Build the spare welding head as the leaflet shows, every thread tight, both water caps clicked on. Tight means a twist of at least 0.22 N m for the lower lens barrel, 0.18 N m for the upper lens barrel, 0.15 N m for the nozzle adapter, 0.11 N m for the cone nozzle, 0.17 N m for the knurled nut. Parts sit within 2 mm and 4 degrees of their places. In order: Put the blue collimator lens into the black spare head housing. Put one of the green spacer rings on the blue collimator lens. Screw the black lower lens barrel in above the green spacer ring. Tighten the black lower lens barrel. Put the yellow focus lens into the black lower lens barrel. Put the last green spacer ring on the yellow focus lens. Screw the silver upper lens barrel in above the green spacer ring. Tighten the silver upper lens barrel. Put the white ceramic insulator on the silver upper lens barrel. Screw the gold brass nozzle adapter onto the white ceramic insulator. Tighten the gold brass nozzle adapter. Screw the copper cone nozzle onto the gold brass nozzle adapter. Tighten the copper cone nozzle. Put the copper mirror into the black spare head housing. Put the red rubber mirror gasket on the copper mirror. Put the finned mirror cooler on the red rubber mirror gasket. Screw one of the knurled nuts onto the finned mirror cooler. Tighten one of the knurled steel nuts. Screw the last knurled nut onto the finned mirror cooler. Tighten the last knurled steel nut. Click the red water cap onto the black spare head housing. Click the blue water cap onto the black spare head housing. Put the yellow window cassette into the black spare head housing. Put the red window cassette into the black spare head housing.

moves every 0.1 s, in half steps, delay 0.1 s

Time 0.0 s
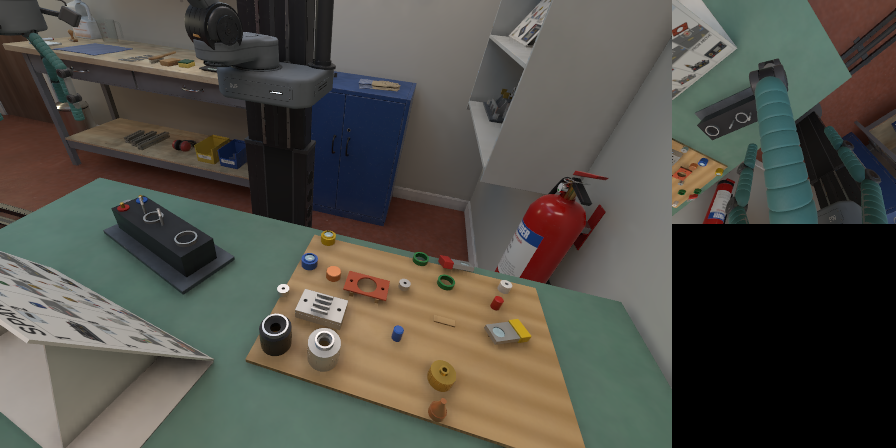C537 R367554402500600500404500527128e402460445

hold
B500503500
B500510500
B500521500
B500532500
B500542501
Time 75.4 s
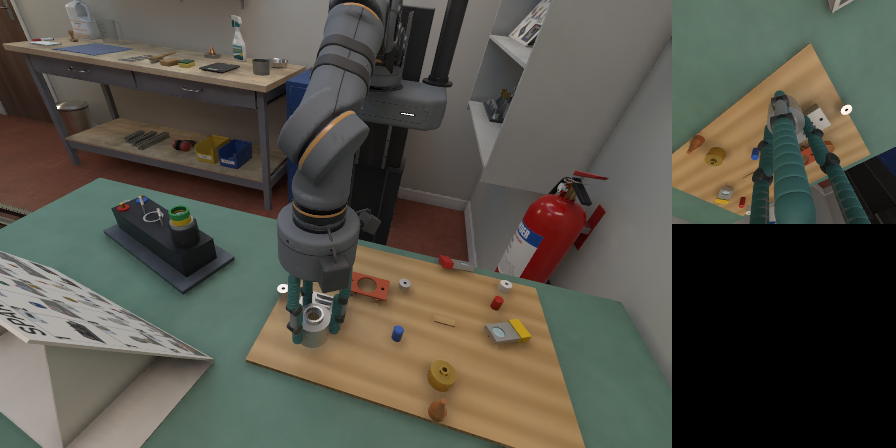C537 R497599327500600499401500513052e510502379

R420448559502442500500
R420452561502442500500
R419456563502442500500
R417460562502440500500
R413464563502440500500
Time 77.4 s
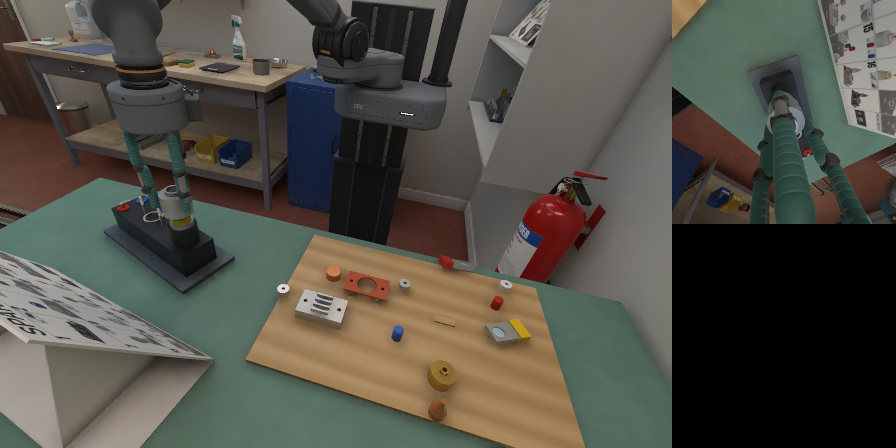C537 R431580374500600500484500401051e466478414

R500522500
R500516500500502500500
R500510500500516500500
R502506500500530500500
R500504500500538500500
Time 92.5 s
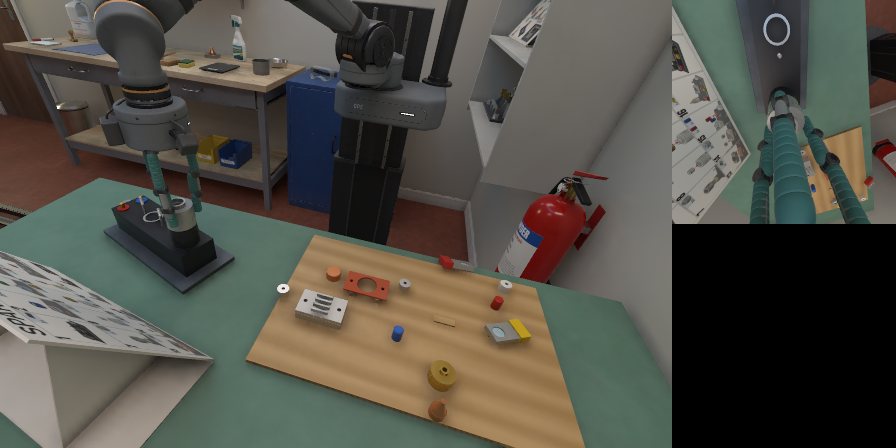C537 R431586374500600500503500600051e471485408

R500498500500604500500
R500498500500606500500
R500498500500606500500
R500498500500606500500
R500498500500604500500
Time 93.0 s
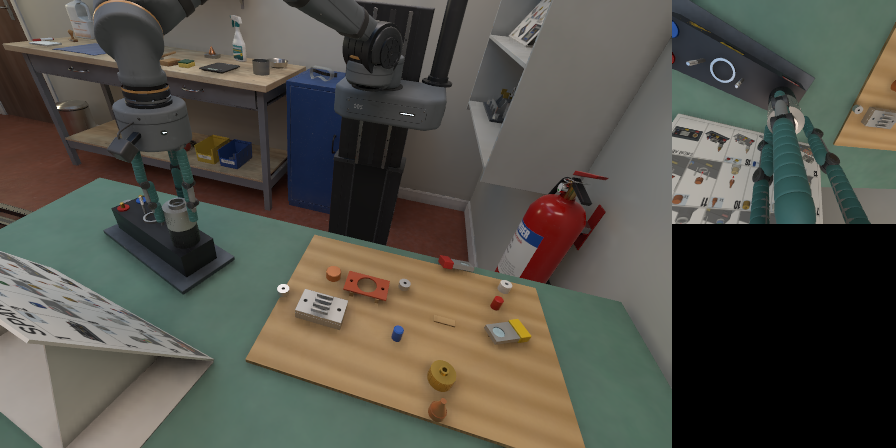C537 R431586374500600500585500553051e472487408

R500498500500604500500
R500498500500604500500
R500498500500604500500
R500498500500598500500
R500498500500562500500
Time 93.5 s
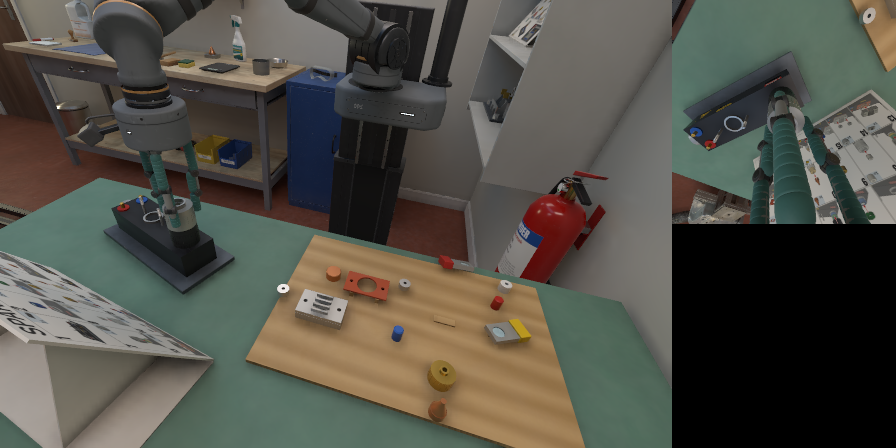C537 R431586374500600500591500459051e474490407

R500498500500524500500
hold
hold
R500498500500500500510
R500498500500492500509
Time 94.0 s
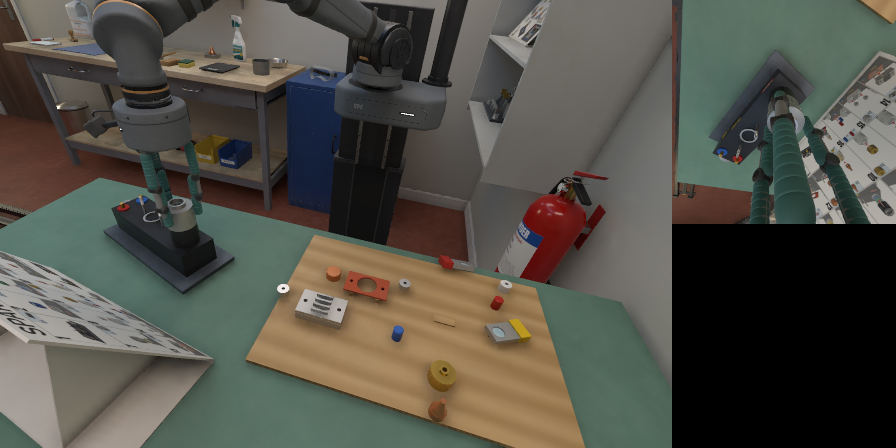C537 R431586374500600500576500435051e475491407

R500498500500454500500
R500502500500414500500
R500502500500396500500
R500500500500392500500
R500500502500392500500
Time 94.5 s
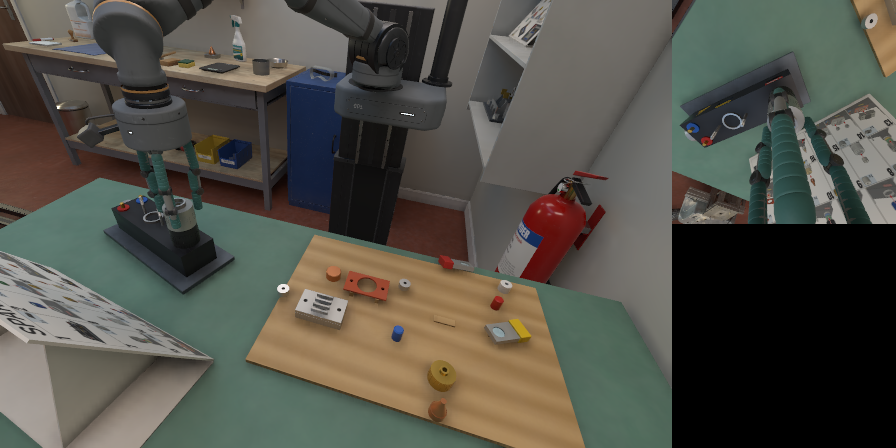C537 R431586374500600500599500483060e474489407

R502500502500392500500
R500500500500394500500
R500500498500394500500
R500500500500392500500
R500500500500392500500
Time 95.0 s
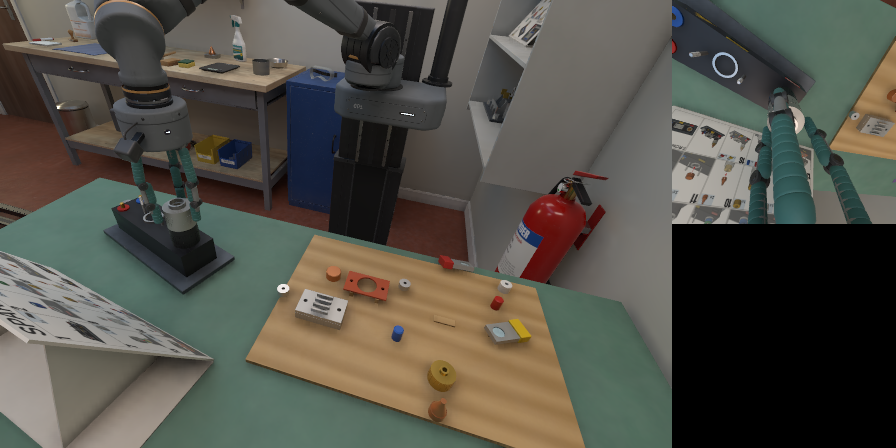C537 R431586374499600500567500575060e472486408

R498498500500394500500
R500500500500392498500
R500500500500392498500
R500500500500392500500
R500500500498392500500
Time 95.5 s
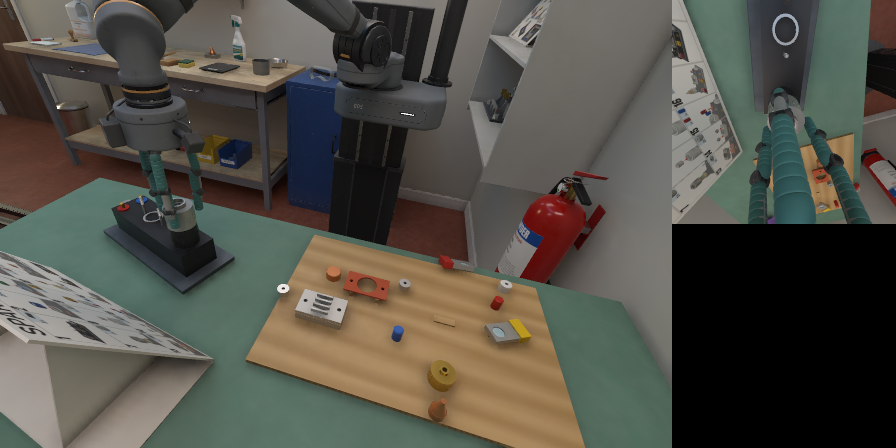C537 R431586374500600500472500596060e470484409

R502500500500392500500
R500500500500390500500
R500500500500392498500
R500500502500392498500
R500500500500392500500
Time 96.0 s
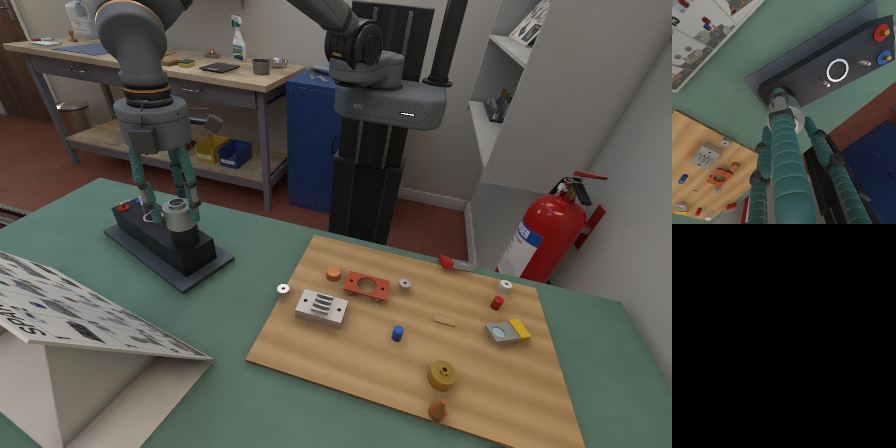C537 R432586374500600500403500526060e467482410

R500500500500392500500
R500500500500392500500
R500500500500394500500
R500500500500394500500
R500500500500392500500
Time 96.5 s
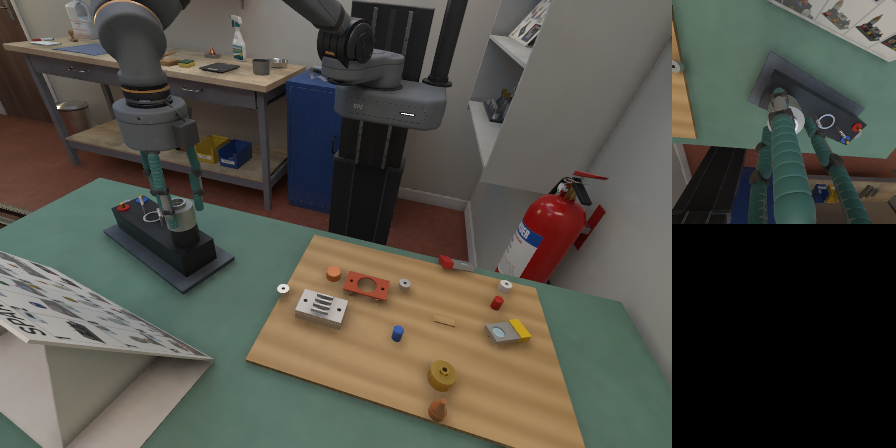C537 R431586374500600500427500432060e465482411

R500500500500400500487
R500500500500436500500
R500500500500482500500
R500500500500540500500
R500500500500584500500e510500492
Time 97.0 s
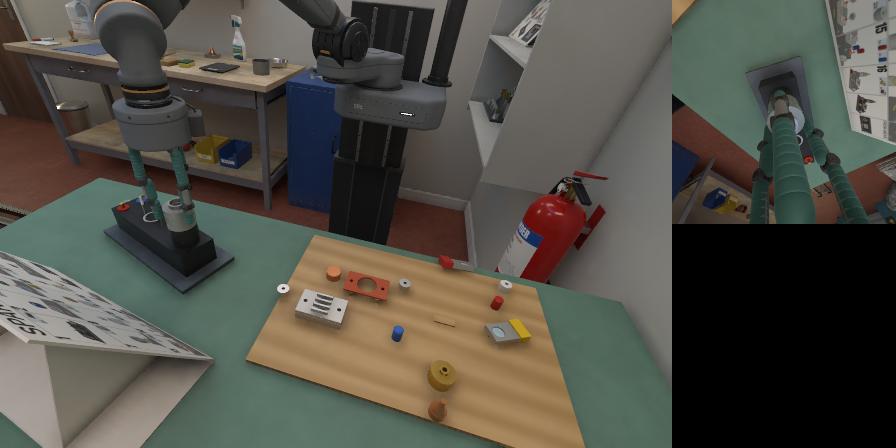C537 R431586374500600500486500401051e464482412

R500500500500602500500
R500500500500606500500
R500500500500606500500
R500500500500606500500
R500500500500606500500
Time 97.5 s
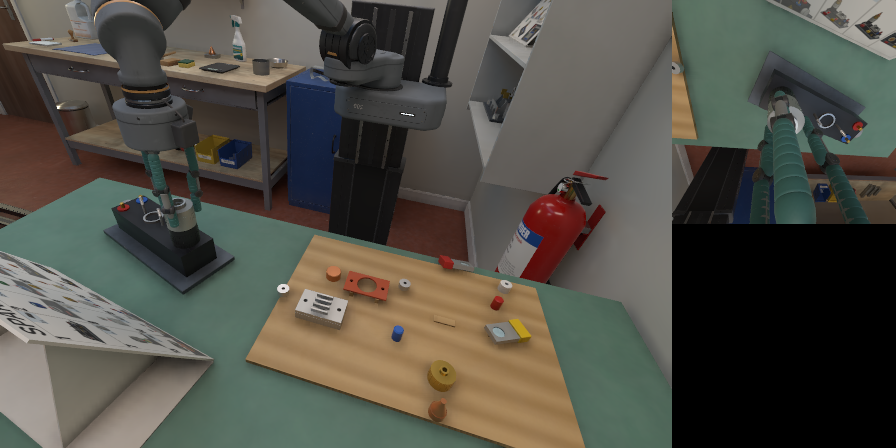C537 R431586374500600500414500449051e466482411

R500500500500606500500
R500500500498604500500
R500500500500606500500
R500500500500604500500
R500500500498606500500
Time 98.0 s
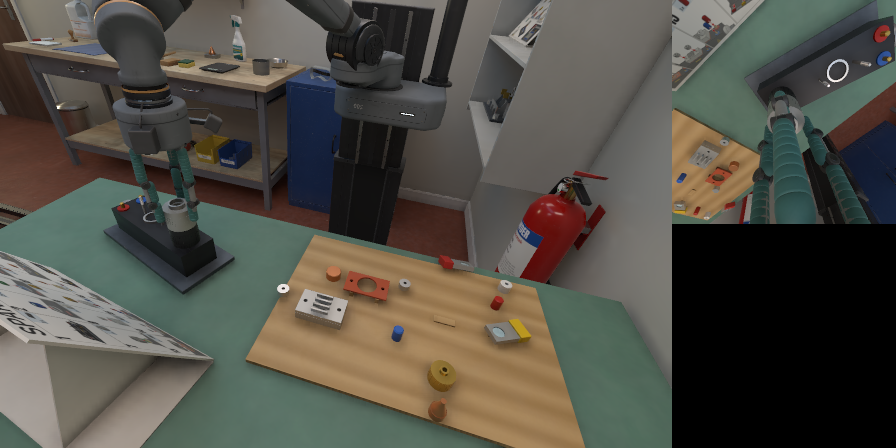C537 R431586374500600500410500544051e468483409

R500500500500606500500
R500498500500604500500
R500498500500604500500
R500498500500604500500
R500498500500606500500
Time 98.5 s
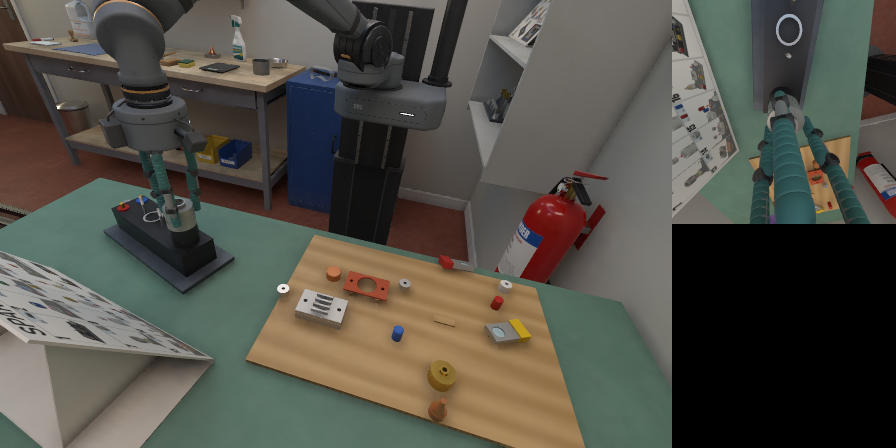C537 R431586374500600500486500599051e470484409

R500498500500604500500
R500498500500604500500
R500498500500606500500
R500498500500604500500
R500498500500606500500
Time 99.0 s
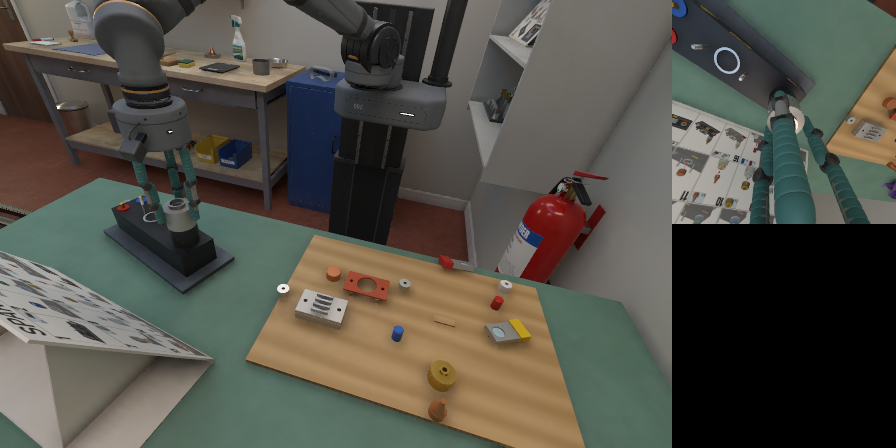C537 R431586374500600500575500566051e472486408

R500498500500608500500
R500498500500610500500
R500500500500610502500
R500500500500602502500
R500500500502568500500
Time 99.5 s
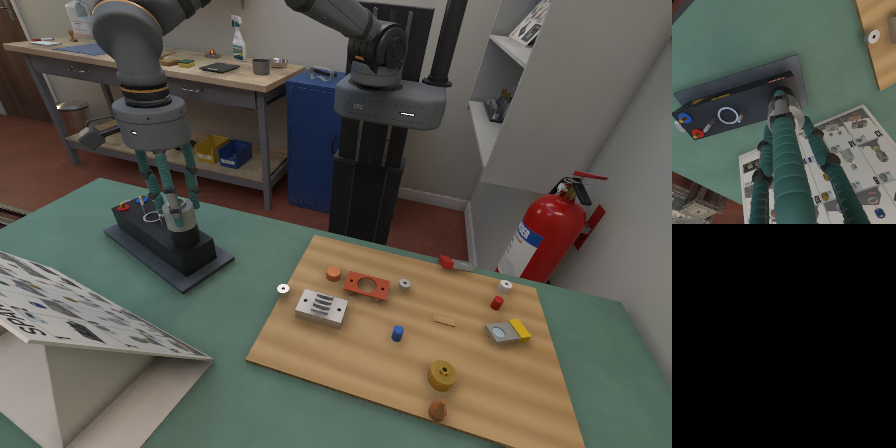C537 R431586374500600500597499476052e474489408

hold
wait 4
R500502500
hold
hold
R500504500500502502513
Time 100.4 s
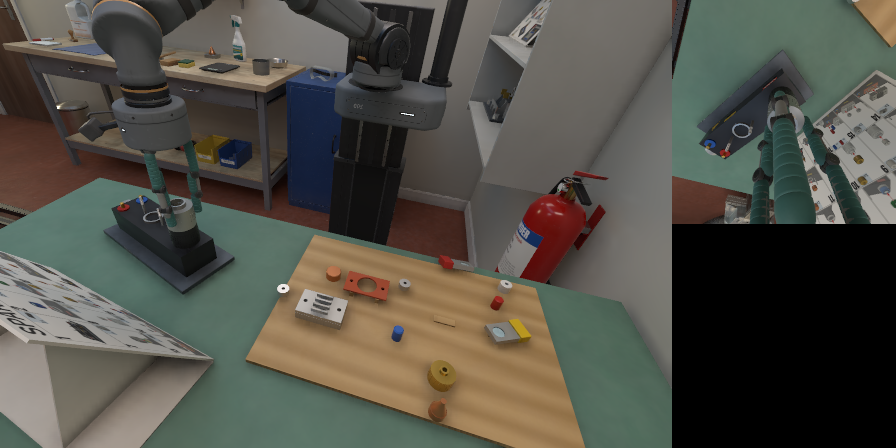C537 R431586374500600500586500449051e474490407

hold
R500502500
hold
hold
hold
hold
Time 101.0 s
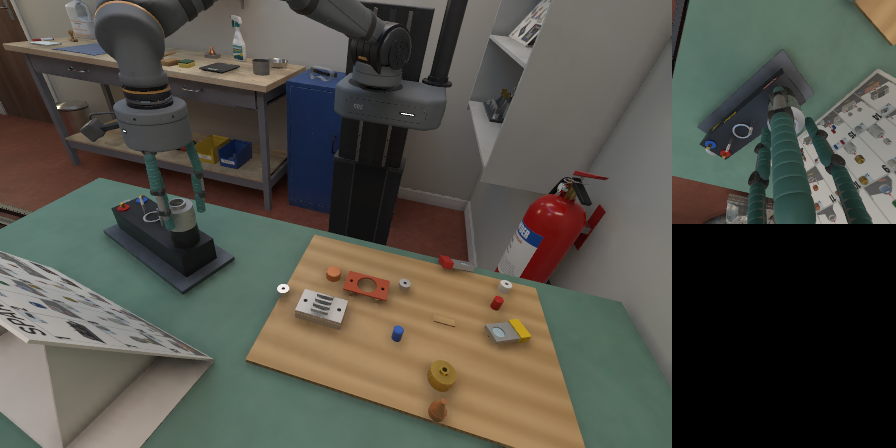C537 R431586374500600500586500449064e475490408

hold
R500480500
R500458500
R506444501
R516442499500498498492
R542452497500490498500
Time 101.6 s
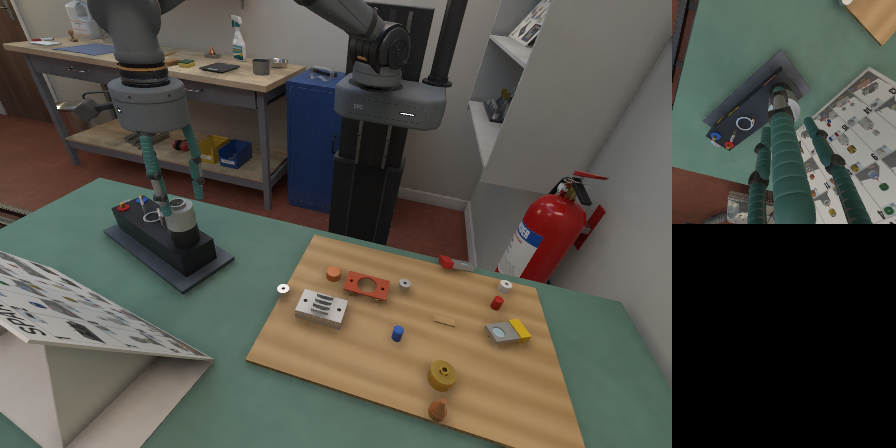C537 R432577374499600500586500449064e476486409

R568466496502482500500
R593478493502476500500
R606486494500474500500e584466501
R608496494500474498500
R608502494502472498500
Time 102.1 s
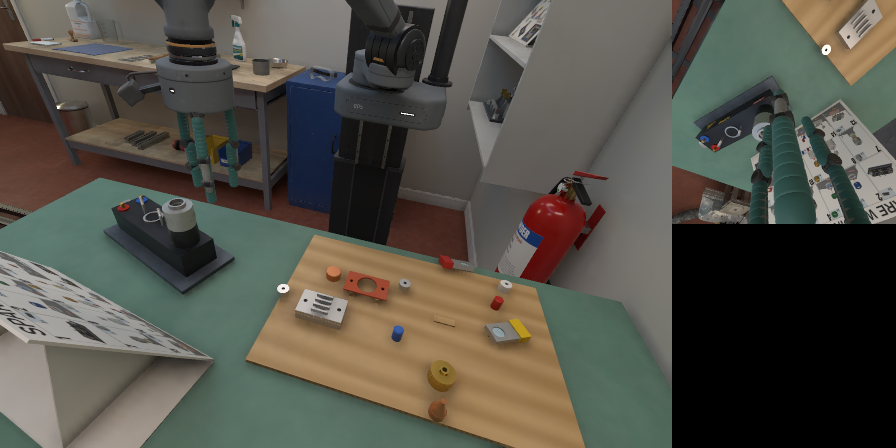C537 R454570373499600499594500466056e492475410

R606506494502472500500
R608508492502474500500
R608508494502474498500
R608510494500472498500
R608514494500472498500
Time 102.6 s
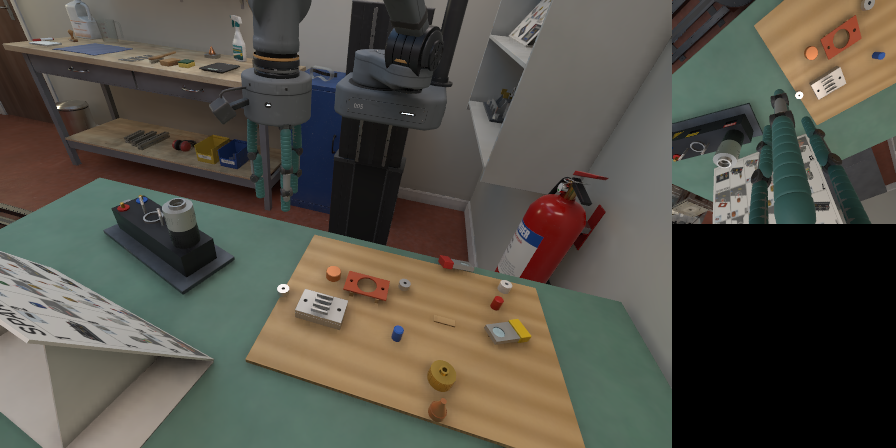C537 R483572371499600500600501491056e513468411

R608516494502474500500
R608516492502474500500
R606516492500472498500
R606518494500472498500
R606520494500474500500
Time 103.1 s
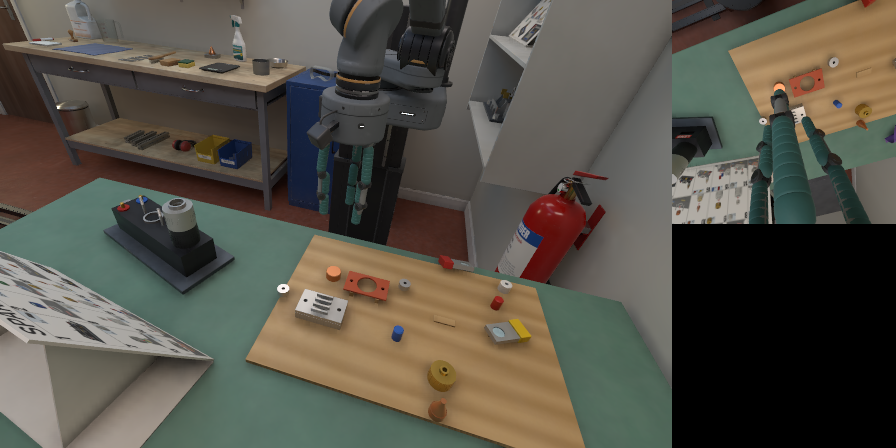C537 R512576370500600500599500517056e531466411

R606520494500474500500
R606522494500472498500
R606524494500472498500
R606524494500472500500
R606524494500474500500
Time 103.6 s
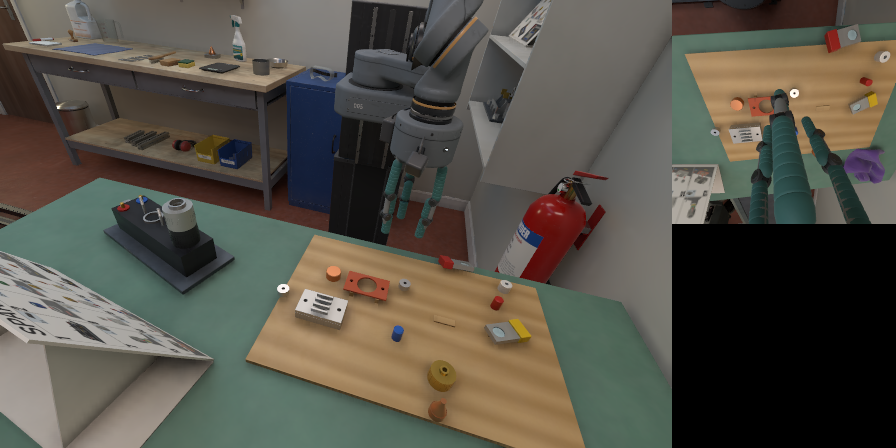C537 R541582369499600501591500542056e547467410

R606526494498474498500
R604530493498472498500
R602530493498472500500
R602532493500474500500
R604536493500472498500
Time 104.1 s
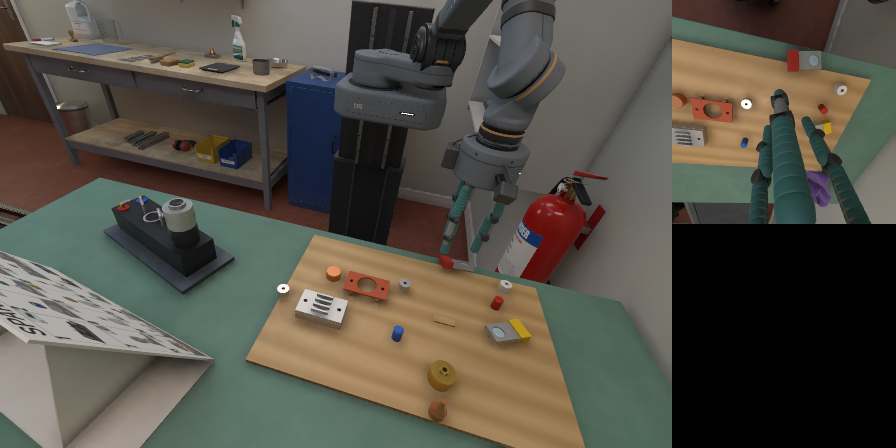C537 R569590367499600500577501563056e564472408

R602538493498472498500
R597542494498474498500
R591548495498474500500
R579552494498476500500
R554548495498484498500
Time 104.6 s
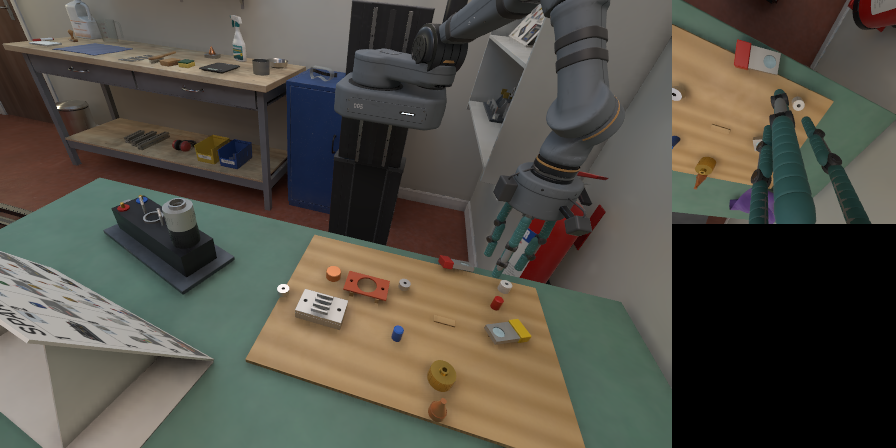C537 R595602366499600500559500581056e581483404

R527538498498492498500
R509520498
R502506498
hold
hold
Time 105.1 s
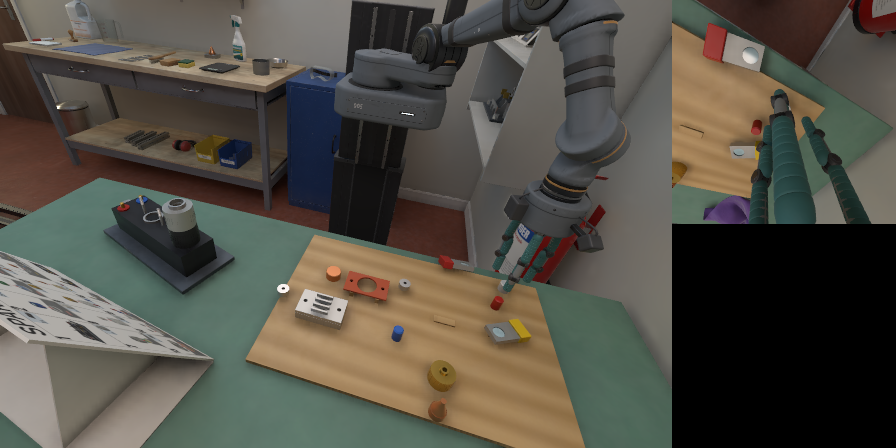C537 R601608366500600500554500584056e587490402

R500514498500500500482
R500528498
R500530498
R500522500
R500512500
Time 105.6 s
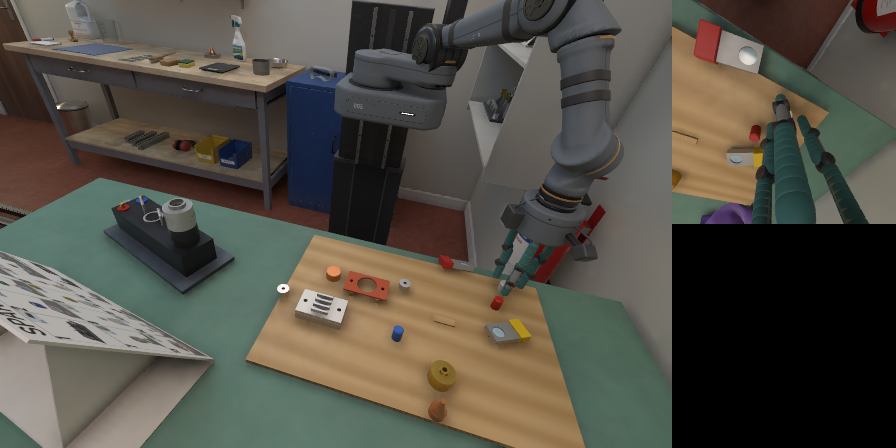C537 R601614365499600500554500584038e587494400

hold
hold
R500500500500500498479
hold
hold
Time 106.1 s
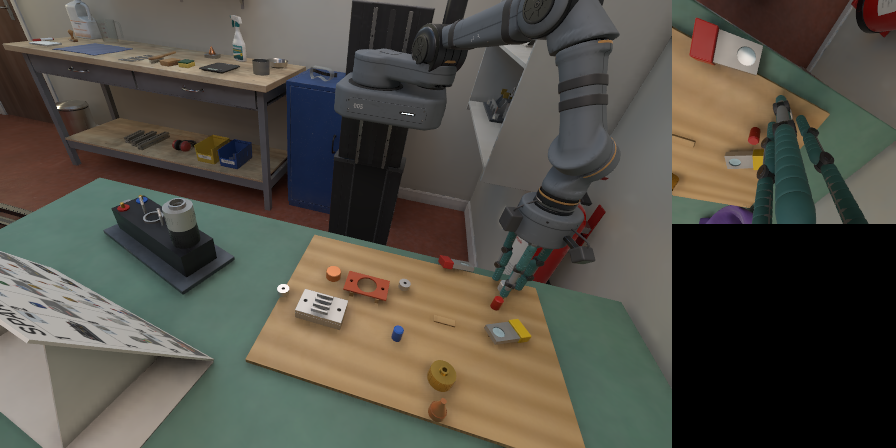C537 R601614365500600500554500584036e587495400

hold
hold
hold
hold
hold
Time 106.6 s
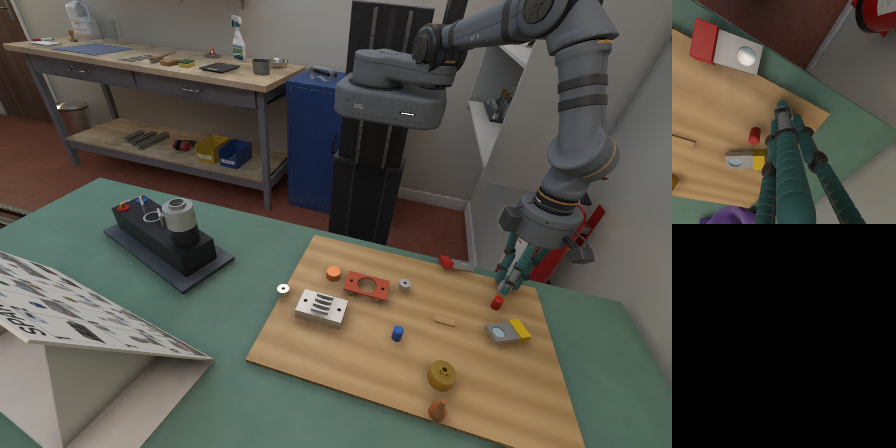C537 R601614365500600500555500584023e587495400

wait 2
R498480500
R492458500
R471444502
R446440505
R421444506
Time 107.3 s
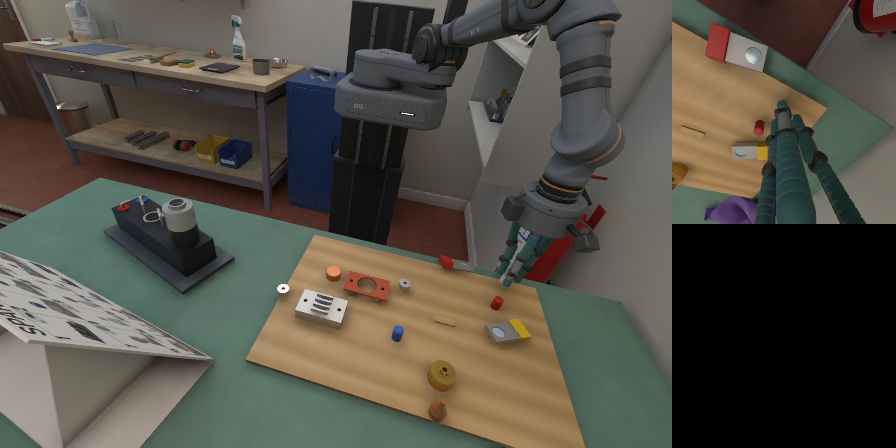C537 R598607365500600499554500584023e585488402

R407448505
R401454505
R398458507502500502500e439464516
R396462507
R396464507
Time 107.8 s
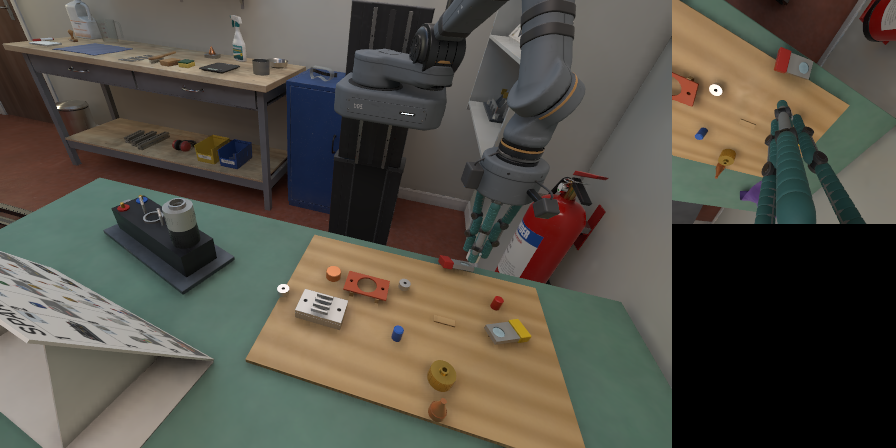C537 R574593367501600499554500584023e568475405

R394466506
R394468506
R394470506
R394472506
R394472506
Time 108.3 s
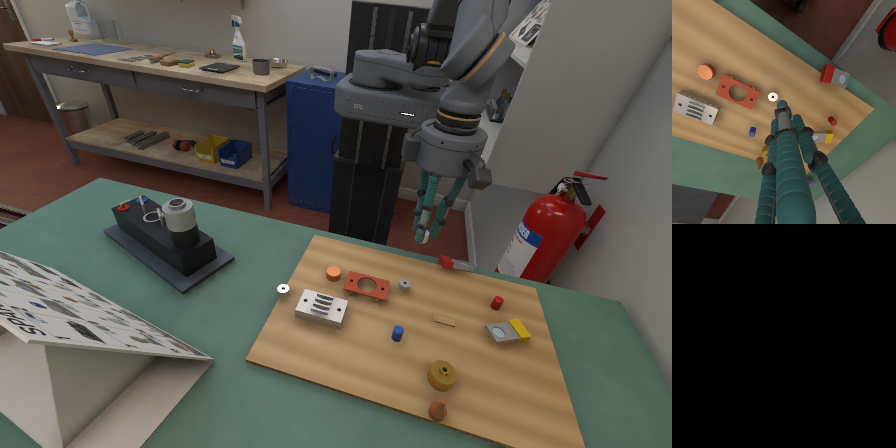C537 R546584368501600499554500584023e551467409

R394474506
R392474508
R394476506
R394476506
R394478506
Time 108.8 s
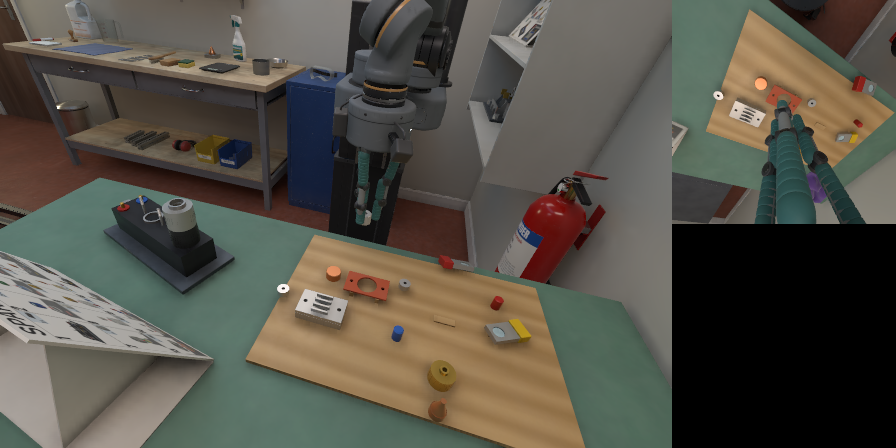C537 R517577370501600500554500584023e533464411

R392480506
R392480506
R392480506
R392482508
R392484508
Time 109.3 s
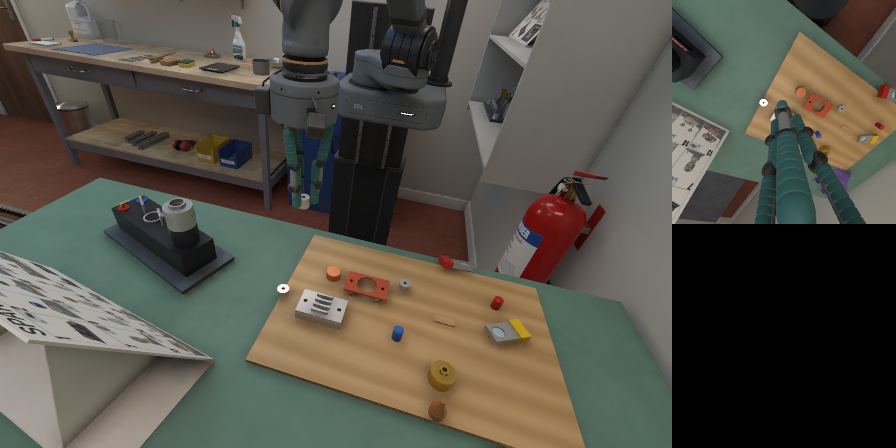C537 R488571371500600500554500584023e516464411

R392486506500500502500
R392488506
R392490506
R390492507
R390496507
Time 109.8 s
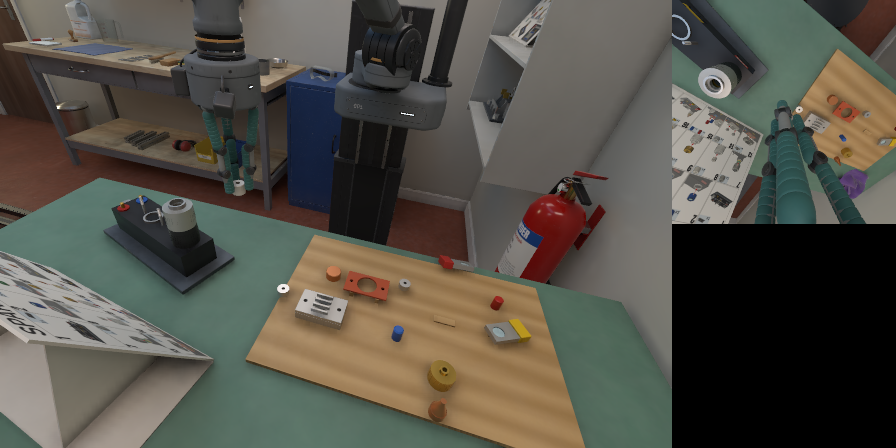C537 R459567373500600501554499584023e496469411

R398504507
R407512505
R434518502
R461522500
R484516499
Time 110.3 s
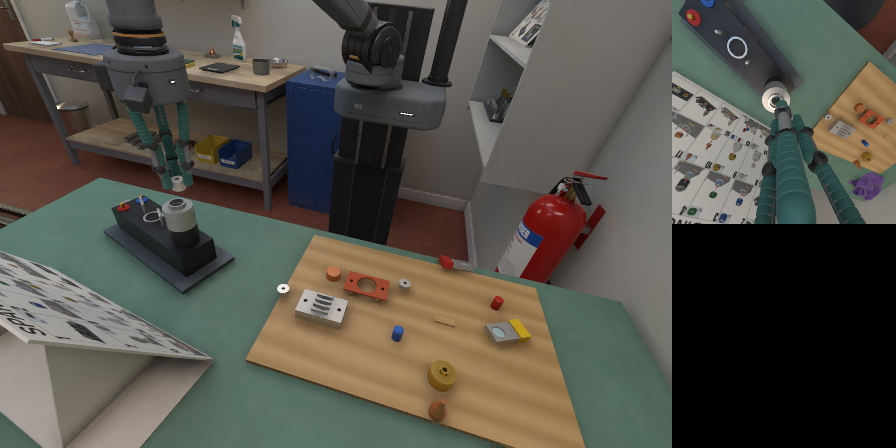C537 R433569374501600501555499584023e476479410

hold
hold
hold
R502510502
R502522502
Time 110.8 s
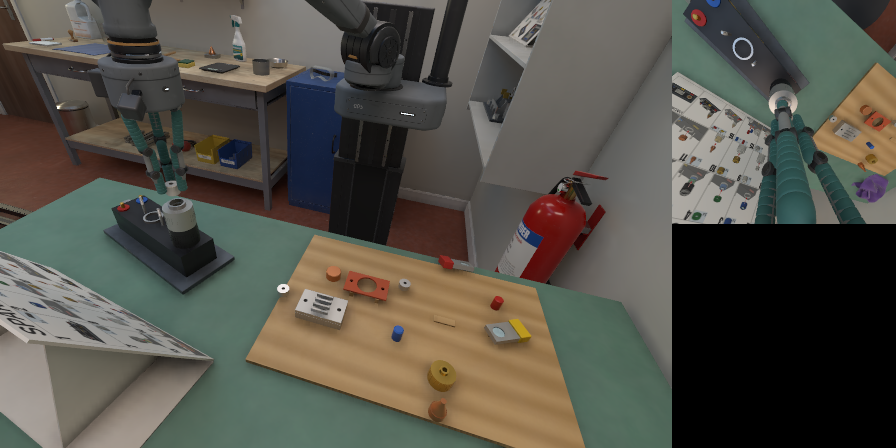C537 R431571374500600500554500584023e475480410

R502524500
R500520500
R500514500
R500512500
R500512500
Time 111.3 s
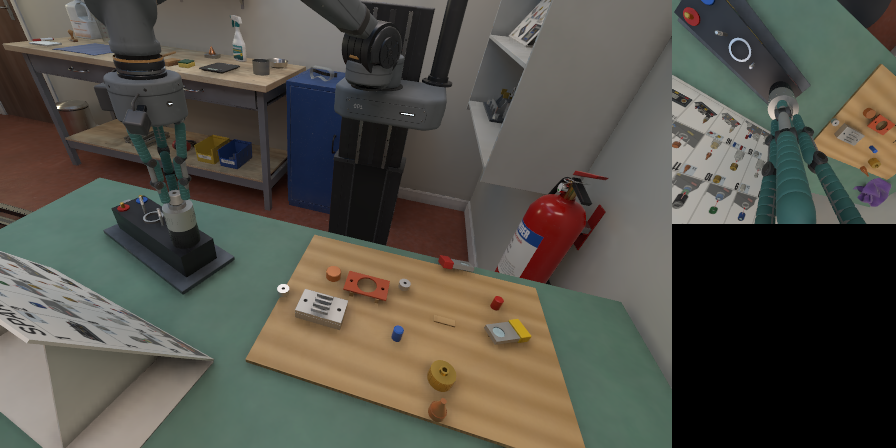C537 R431576374500600500555500584023e474482410

R500512500
hold
hold
R500502500500498500512
hold
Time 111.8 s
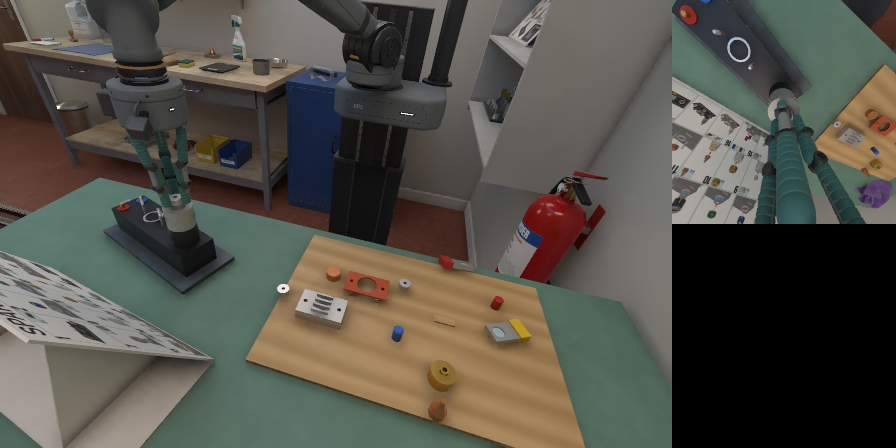C537 R432578374500600500555500584023e474483409

R500502500500500500500
R500500500
hold
hold
R500480500
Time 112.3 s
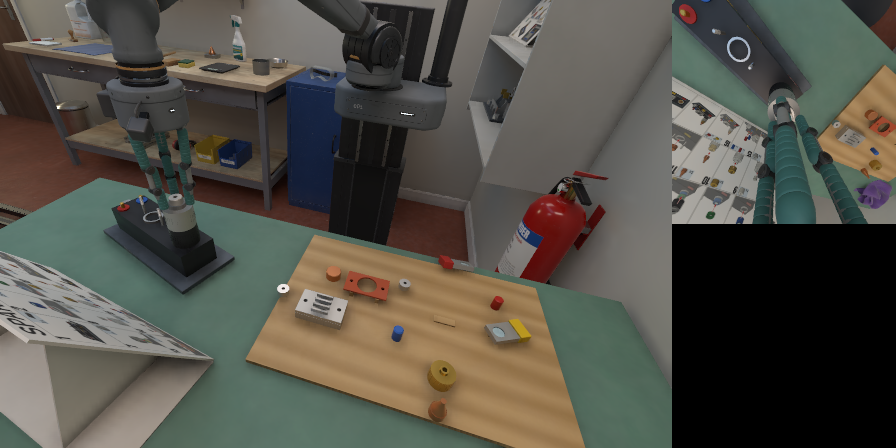C537 R432579374500600500554500584035e474483409

R502460498500498500537
R516452493500488500500
R534456483500476500500
R562468470500456500500
R582480460500440500500
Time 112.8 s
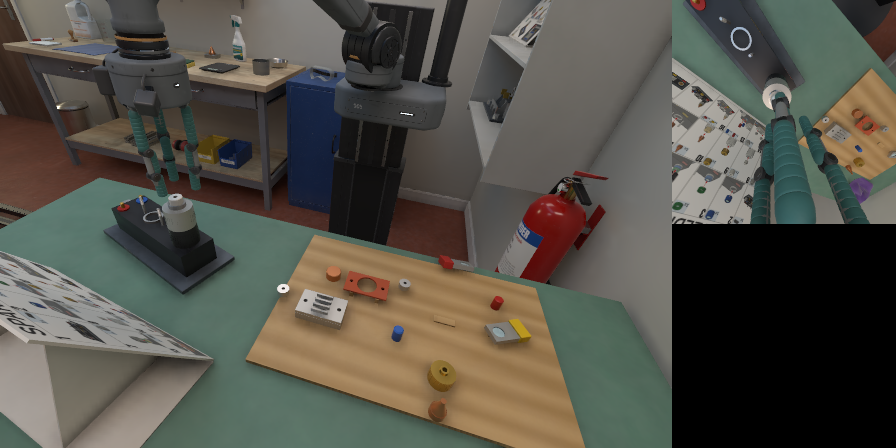C537 R436569372500600499542501591051e477478410

R591492456500434500500
R594500454500432500500
R594506453498430500500
R592510454498432500500
R594514454500432500500
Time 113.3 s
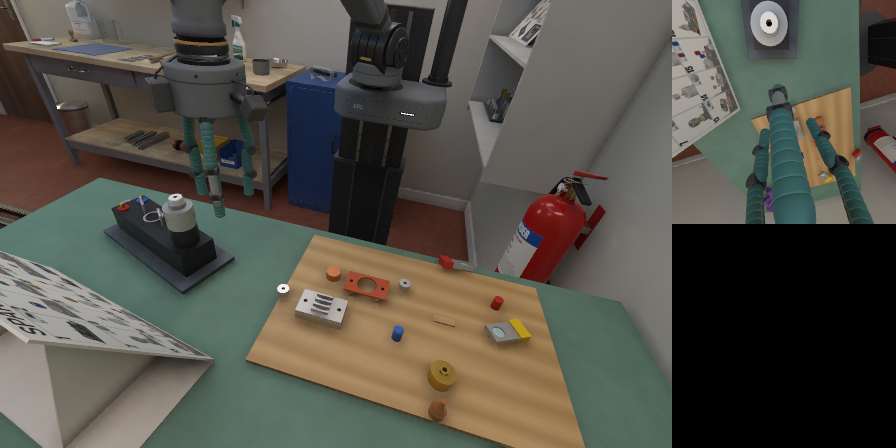C537 R461568360500600498480502598072e493472406

R594516454500432500500e555504473
R592518454498430500500
R592520454498430502500
R592522454498430502500
R592522454498432502500
